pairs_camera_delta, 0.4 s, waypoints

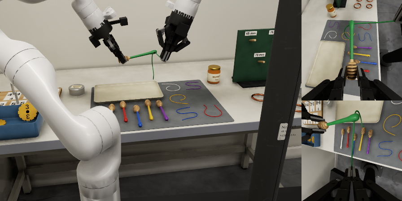R 51 -158 1012, -38 85 36, 89 23 40, 1. L -112 -164 1098, 50 69 53, 26 46 -85, 24. Camera 1348, -1 -91 -42

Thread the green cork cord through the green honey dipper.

R: position x=+1 y=-4 z=+13 rotation rx=+0.3 ry=-0.3 rz=-0.6 grip=-1 | L: position x=-3 y=-3 z=+11 rotation rx=-0.3 ry=+0.3 rz=+0.6 grip=-24
